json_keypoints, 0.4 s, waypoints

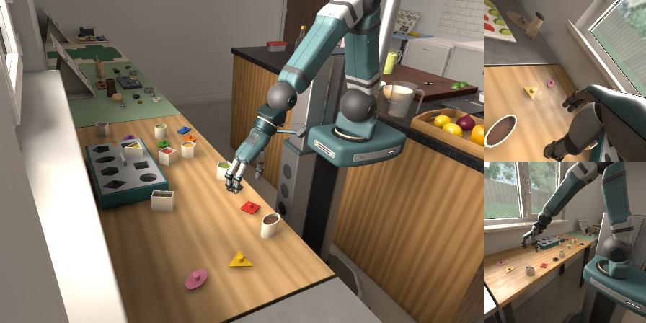R 194 -471 153, -7 -3 -100, 35 -94 1, 76, tips 15 1 124, 24 92 125, 6 92 125. Base. Camera 884 -840 643, -78 40 -48, 43 90 5
{"arm": {"points": [202.2, -467.1, 272.2, 177.2, -425.8, 152.3, 210.6, -516.0, 152.8], "thumb": [15.0, 1.2, 124.4], "index": [23.6, 92.2, 125.2], "middle": [6.2, 92.5, 125.4]}, "base": [0.0, 0.0, 0.000]}

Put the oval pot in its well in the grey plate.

{"arm": {"points": [252.0, -408.7, 189.8, 222.5, -369.6, 70.1, 267.6, -454.7, 70.0], "index": [23.5, 92.4, 125.2], "middle": [6.2, 92.7, 125.4]}, "base": [0.1, 0.0, 0.000]}
